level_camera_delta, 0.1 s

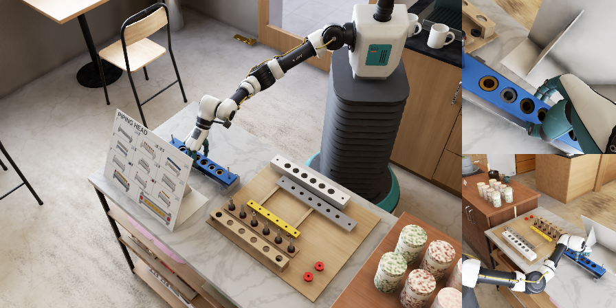R -198 1292 1203, 1 100 -2, -64 -1 -77, 45, tips 15 16 124, 24 76 126, 6 76 125, -10 43 56, -22 42 51. Base. Camera 2160, -4 73 69, 100 6 0

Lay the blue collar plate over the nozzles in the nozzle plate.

R500504501500500500502t500498500i500503500m500503500r500500500l501499500 B500500500
